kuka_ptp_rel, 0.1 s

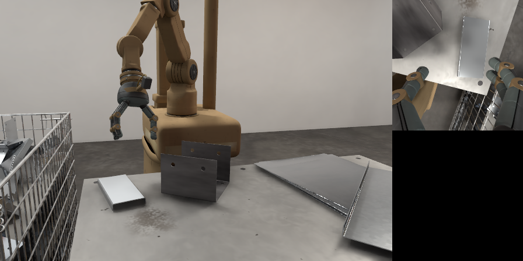R joints 42 23 114 30 33 -14, 374 -187 125, 45 0 -89, 34 -93 17, 78, tips 0 -46 122, 10 46 123, -10 46 123. Torso joints 520. Camera 1100 -249 299, -94 27 -22, 28 96 1

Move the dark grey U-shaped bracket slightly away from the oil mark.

PTP_REL {A1 -6.60, A2 -2.30, A3 1.72, A4 -8.66, A5 -0.46, A6 8.78}
GRIP(78.0)
